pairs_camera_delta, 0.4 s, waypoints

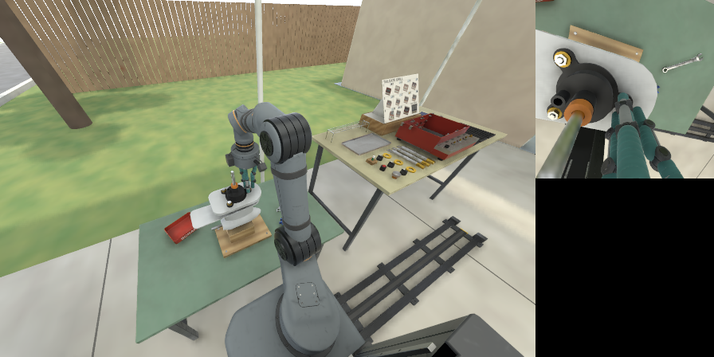R -81 34 761, -1 73 69, 5 -68 73, 21. Base. Camera 864, 0 -74 -67

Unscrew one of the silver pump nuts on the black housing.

position x=-4 y=-8 z=+9 rotation rx=-0.9 ry=+0.2 rz=+0.0 grip=-1 | base forward=+0 left=+0 turn_left=+0.0
